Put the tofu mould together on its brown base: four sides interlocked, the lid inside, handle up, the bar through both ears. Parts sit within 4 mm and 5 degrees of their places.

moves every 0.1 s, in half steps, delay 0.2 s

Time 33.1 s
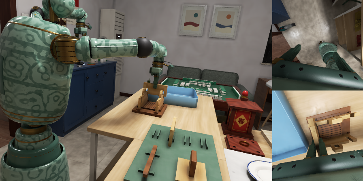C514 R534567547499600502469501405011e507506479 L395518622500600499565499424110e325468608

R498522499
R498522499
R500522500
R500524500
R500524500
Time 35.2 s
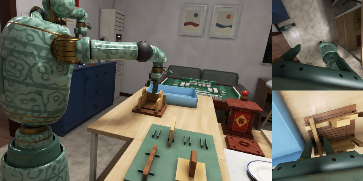C514 R534570545499600502467502406036e508506475 L395518622500600499565499424110e325468608

R507460420499534502500
R509472418499538502500
R507480420499538502500
R509486418499538502500
R509490418500538500500
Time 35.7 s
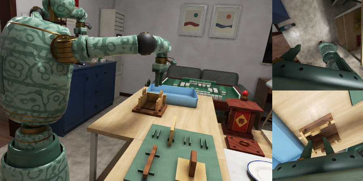C514 R536558527500600502444502417036e509501459 L395518622500600499565499424110e325468608

R509492418500536500500
R509496418499536502500
R507500420499538502500
R507502420500536500500
R509504418500536500500
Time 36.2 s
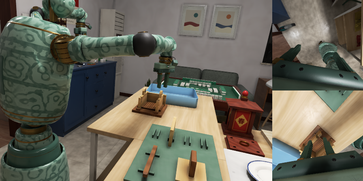C514 R538555505500600502419501442036e506502439 L395518621500600499565499424110e325468608

R509504418499538502500
R509506421497536500500
R509510421498536499500
R507512420500538500500
R507512420500536500500
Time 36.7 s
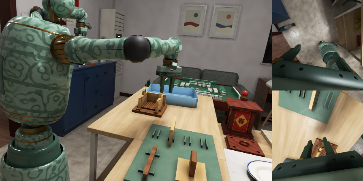C514 R541557481500600502403501477036e498507419 L395518622500600499565499424110e325468608

R509514421499536502500
R509518421499536502500
R509522418498536499500
R510528414498532499500
R508536413500522500500
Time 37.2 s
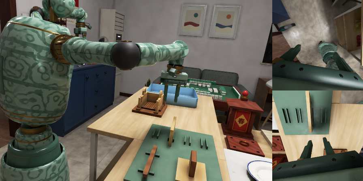C514 R543561459500600502401500512036e490512407 L395518622500600499565499424110e325468608

R508542428500512500500
R503544459
R500532484
R501514496
hold
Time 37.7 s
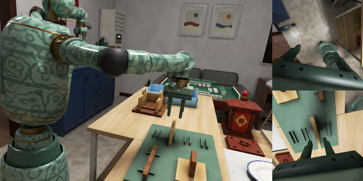C514 R545571442500600503404500527036e484515401 L395518621500600499565499424110e325468608

hold
R499510502
R499524502
R500532500
R498534499
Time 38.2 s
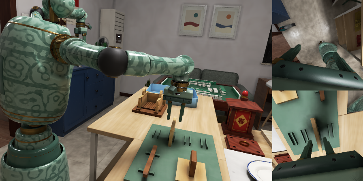C514 R546575441501600502404500527036e484516401 L395518621500600499565499424110e325468608

R498530499
R498524499
R500512500
R500504500
hold
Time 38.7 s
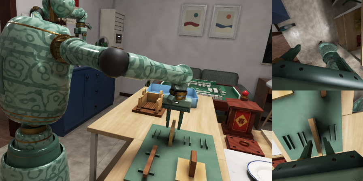C514 R545582441500600502404500527036e485516402 L395518621500600499565499424110e325468608

R498498499500500500464
hold
hold
hold
hold
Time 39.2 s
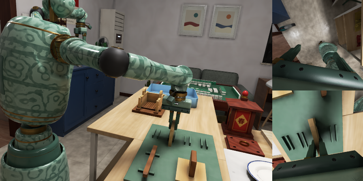C514 R546583441501600502404500527011e485516402 L395518621500600499565499424110e325468608

hold
R499476502
R498452506
R490442528500492500500
R485442552500482500500
R484454560500474500500
R483468554500468500500
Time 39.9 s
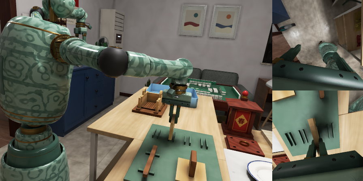C514 R544575444501600502403500525011e484515401 L395518621500600499565499424110e325468608

R484474550500464500500
R484476550500464500500
R486480551500464500500
R486480551500464500500
R484482550502464501500
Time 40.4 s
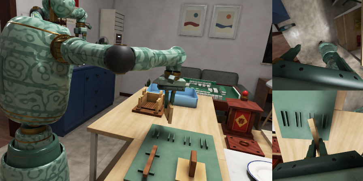C514 R540565460501600502400501491011e490513407 L395518621500600499565499424110e325468608

R483482551502464501500e521482525
R485482552500464500500e521480528
R485484552500464500500e522482529
R486486551500464500500
R486484551500464500500
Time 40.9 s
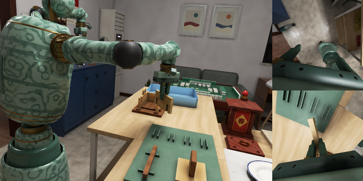C514 R536560474500600502410501457011e496509414 L395518621500600499565499424110e325468608

R483486551500464500500
R483488551500464500500
R483488554502464501500
R483490554502464501500
R485492552500464500500
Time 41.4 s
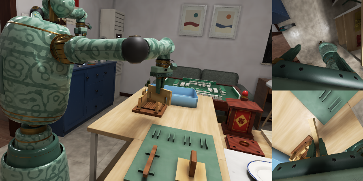C514 R531557489500600501430501429011e501505424 L395518621500600499565499424110e325468608

R485492552501466498500
R485494555501466498500
R482496558500466500500
R481502563502472501500e515488554
R481512563502480501500e512490552
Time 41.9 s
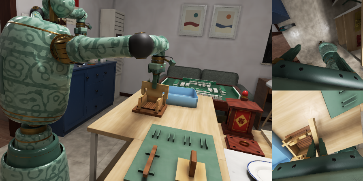C514 R527555504500600501457501410011e505502436 L395518621500600499565499424110e325468608

R487524544500490500500
R493530520
R498522506
hold
R498498499
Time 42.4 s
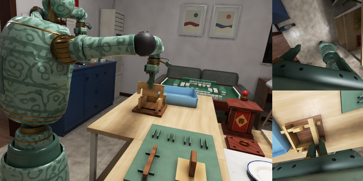C514 R524560516499600501469501405011e507502444 L395518622500600499565499424110e325468608

hold
hold
hold
R500502500
R500508500
R498514499
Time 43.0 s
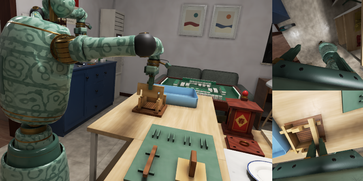C514 R524561516499600501469501405011e508502444 L395518621500600499565499424110e325468608

R498518499
R498520499
R500522500
R500524500
R498526499
